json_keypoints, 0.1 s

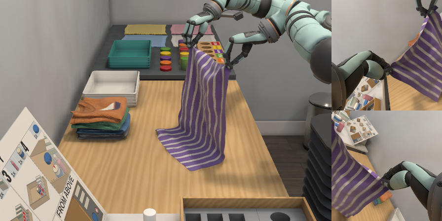R 593 -106 301, 27 18 -95, 79 52 33, 0, tips 16 39 103, 18 48 106, 4 43 104. L 495 103 301, 32 2 -95, -95 -5 -32, 0, tips 14 -42 101, 18 -45 105, 5 -42 103. Base. Camera 665 1244 662, 0 -92 -40, -100 -1 0
{"right": {"points": [560.5, -127.6, 414.5, 585.1, -111.1, 297.8, 600.9, -100.7, 304.3], "thumb": [15.9, 39.5, 102.7], "index": [18.3, 47.9, 105.6], "middle": [4.3, 43.1, 103.6]}, "left": {"points": [456.5, 101.0, 414.5, 485.5, 102.5, 297.6, 504.4, 103.6, 304.0], "thumb": [13.9, -42.3, 101.1], "index": [17.9, -45.0, 105.2], "middle": [4.9, -42.2, 103.3]}, "base": [0.0, 0.0, 0.000]}

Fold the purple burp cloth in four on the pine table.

{"right": {"points": [552.9, -130.1, 401.9, 573.3, -116.8, 283.9, 589.3, -106.3, 289.6], "thumb": [17.2, 66.9, 85.2], "index": [16.1, 24.9, 93.1], "middle": [4.3, 35.6, 99.3]}, "left": {"points": [448.6, 94.5, 402.3, 473.4, 96.0, 284.4, 492.5, 97.1, 290.2], "thumb": [17.7, -65.3, 86.6], "index": [16.1, -22.6, 92.9], "middle": [4.3, -35.0, 99.3]}, "base": [-0.1, -0.1, 0.000]}
